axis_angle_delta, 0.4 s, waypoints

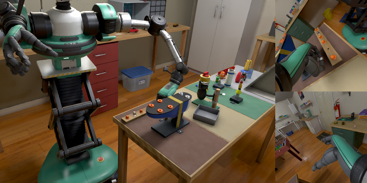R 527 -187 409, 63 56 -54, 70 -72 6, 96, tips 15 -12 123, 21 106 124, 4 106 125, -13 107 122, -28 104 102. L 394 381 25, 8 1 -100, -12 99 0, 3, tips 18 -34 106, 19 -58 108, 6 -45 63, -10 -43 56, -22 -42 51. Base. Camera 1136 -254 614, -75 47 -46, 51 86 5

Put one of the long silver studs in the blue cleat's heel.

right position: 0.0 0.0 0.0
left position: 1.0 -4.7 0.1; rotation: 0.01 0.00 1.00 26.0; gripper: 0.1; thumb: 0.0 -0.4 -0.3; index: 0.0 0.4 -0.3; middle: 0.0 0.1 0.0; ring: 0.0 0.0 0.0; little: 0.1 0.1 0.1
base: 0.0 0.0 0.0
